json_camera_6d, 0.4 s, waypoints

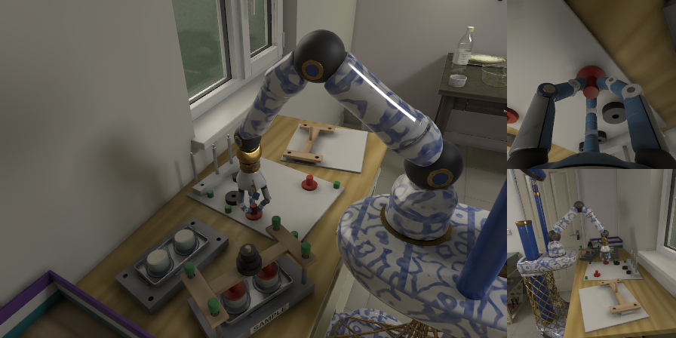R -1 117 1041, 6 81 58, -93 -16 32, 20, tips 0 -18 147, 15 9 147, -17 10 147. Base. Camera 744, -5 -82 -58
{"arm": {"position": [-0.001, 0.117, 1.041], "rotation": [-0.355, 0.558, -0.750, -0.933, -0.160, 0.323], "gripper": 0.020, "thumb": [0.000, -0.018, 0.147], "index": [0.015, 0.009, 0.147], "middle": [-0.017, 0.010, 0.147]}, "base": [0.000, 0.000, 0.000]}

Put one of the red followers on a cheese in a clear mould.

{"arm": {"position": [-0.006, 0.108, 1.030], "rotation": [-0.355, 0.558, -0.750, -0.933, -0.160, 0.323], "gripper": 0.004, "thumb": [0.000, -0.007, 0.142], "index": [0.002, 0.001, 0.140], "middle": [-0.004, 0.003, 0.140]}, "base": [0.000, 0.000, 0.000]}
